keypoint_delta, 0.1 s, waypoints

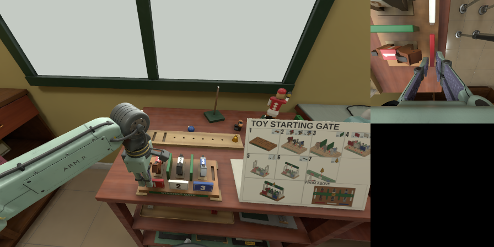R -130 459 277, 0 100 -1, -8 -1 -100, 16. Base. Camera 530, 0 62 78, 100 0 0

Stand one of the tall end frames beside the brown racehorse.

R499494500503499511501499491 B500500500
